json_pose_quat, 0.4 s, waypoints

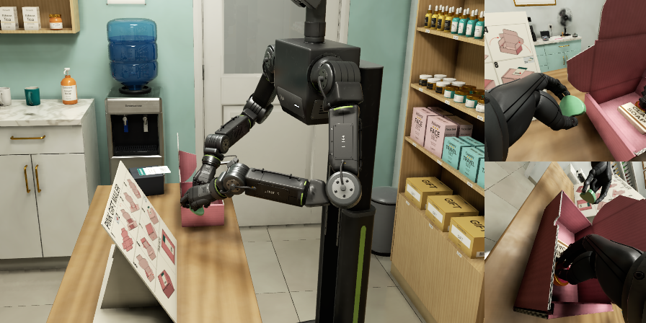R 363 -154 30, 16 -3 -99, 54 84 7, 8, tips 11 30 104, 20 51 105, 5 51 105, -8 34 55, -18 33 50. L 441 60 108, -4 -61 -79, -98 19 -10, 41, tips 10 -12 104, 20 -65 105, 5 -66 105, -8 -36 47, -18 -35 43. Base. Camera 802 1561 768, -30 -90 -32, -95 31 1
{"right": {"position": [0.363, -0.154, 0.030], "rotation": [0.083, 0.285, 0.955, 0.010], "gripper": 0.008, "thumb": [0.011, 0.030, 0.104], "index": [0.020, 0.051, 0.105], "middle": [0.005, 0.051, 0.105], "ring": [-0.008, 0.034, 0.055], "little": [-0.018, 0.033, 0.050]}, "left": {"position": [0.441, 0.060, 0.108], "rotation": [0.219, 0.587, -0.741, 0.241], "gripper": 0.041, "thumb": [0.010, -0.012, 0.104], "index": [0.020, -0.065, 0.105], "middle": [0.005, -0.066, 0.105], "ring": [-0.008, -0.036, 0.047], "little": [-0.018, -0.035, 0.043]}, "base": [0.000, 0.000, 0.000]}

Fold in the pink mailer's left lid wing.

{"right": {"position": [0.361, -0.154, 0.018], "rotation": [0.079, 0.285, 0.955, 0.012], "gripper": 0.019, "thumb": [0.022, 0.018, 0.107], "ring": [-0.008, 0.034, 0.056]}, "left": {"position": [0.402, 0.029, 0.117], "rotation": [0.118, 0.549, -0.803, 0.200], "gripper": 0.026, "thumb": [0.013, -0.045, 0.094], "index": [0.018, -0.049, 0.102], "middle": [0.005, -0.047, 0.098]}}
